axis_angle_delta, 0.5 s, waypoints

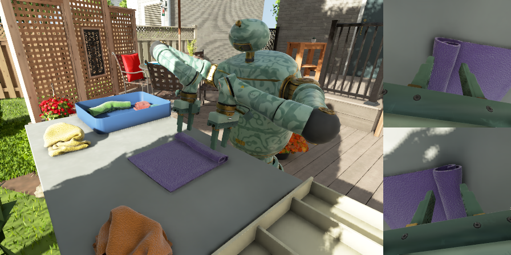R 463 -65 865, 15 -1 -99, -99 -9 -15, 45. L 454 129 863, 15 -2 -99, 99 3 15, 45. Base. Camera 975 620 1232, -58 -72 -39, -78 62 1

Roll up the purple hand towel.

right position: -0.3 0.0 0.1; rotation: 0.03 -1.00 0.00 3.3
left position: -0.3 0.0 0.1; rotation: -0.04 -1.00 0.00 3.1
base: 0.0 0.0 0.0
